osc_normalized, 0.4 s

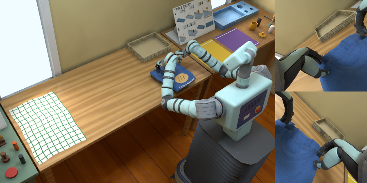R 627 -88 86, -7 12 -99, 100 6 -6, 25, tips 13 21 104, 18 57 105, 3 59 105. L 617 66 87, -4 -15 -99, -98 -18 6, 27, tips 13 -19 105, 17 -59 105, 3 -59 105. Base. Camera -445 1174 1491, 52 -44 -73, -60 -80 6

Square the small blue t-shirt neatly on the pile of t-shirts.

[-0.002, -0.003, -0.100, 0.007, -0.042, -0.021, 0.31, 0.001, -0.001, -0.003, 0.000, 0.003, -0.001, 0.000, -0.002, 0.006, -0.001, 0.000, -0.108, 0.010, -0.033, 0.023, 0.30, 0.000, 0.000, 0.000, 0.000, 0.000, 0.000, 0.000, 0.000, 0.000, 0.000, 0.000, 0.000]
